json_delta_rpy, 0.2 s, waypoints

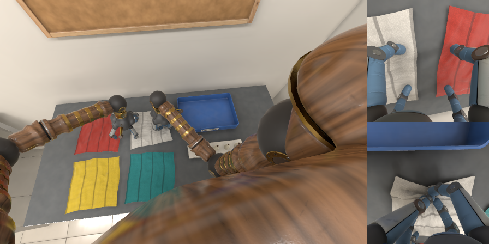R 528 -120 840, 1 0 -100, -39 92 -1, 0, tips 0 11 173, 14 0 172, 0 30 176, -14 1 171. L 603 104 851, 7 16 -98, -40 91 12, 139, tips 0 80 179, 80 0 179, 0 -79 179, -80 0 179. Base. Head -28 64. Camera 91 -28 1761, 38 -20 -90, -46 -89 0

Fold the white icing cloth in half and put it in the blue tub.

{"right": {"position": {"x": 0.2, "y": -0.2, "z": -0.4}, "thumb": {"thumb_x": 0.0, "thumb_y": 8.8, "thumb_z": -6.1}, "index": {"index_x": -12.7, "index_y": 0.6, "index_z": -7.5}, "middle": {"middle_x": -0.1, "middle_y": -19.5, "middle_z": -10.5}, "ring": {"ring_x": 9.8, "ring_y": -1.3, "ring_z": -6.0}}, "left": {"position": {"x": 0.6, "y": -0.5, "z": -1.5}, "grip": 0.72, "thumb": {"thumb_x": 0.0, "thumb_y": 0.1, "thumb_z": 0.1}, "index": {"index_x": 0.4, "index_y": 0.0, "index_z": 0.0}, "middle": {"middle_x": 0.0, "middle_y": -0.4, "middle_z": 0.0}, "ring": {"ring_x": 0.4, "ring_y": 0.0, "ring_z": 0.0}}}
